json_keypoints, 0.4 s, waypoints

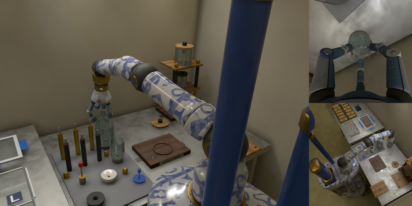R 734 59 72, 10 1 -99, 90 43 10, 46, tips 0 -31 146, 28 16 146, -27 16 147. Base. Camera -299 462 676, 75 -51 -43, -55 -84 3
{"arm": {"points": [721.8, 58.6, 191.7, 704.3, 45.1, 69.1, 764.0, 73.4, 75.5], "thumb": [0.0, -30.6, 146.5], "index": [27.9, 16.1, 146.2], "middle": [-26.6, 15.6, 146.7]}, "base": [0.0, 0.0, 0.000]}

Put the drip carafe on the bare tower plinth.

{"arm": {"points": [720.9, 58.7, 193.2, 711.8, 49.2, 71.5, 754.7, 69.5, 76.1], "thumb": [0.0, -13.8, 140.6], "index": [7.1, 3.8, 137.3], "middle": [-5.8, 3.2, 137.5]}, "base": [-0.1, 0.2, 0.000]}
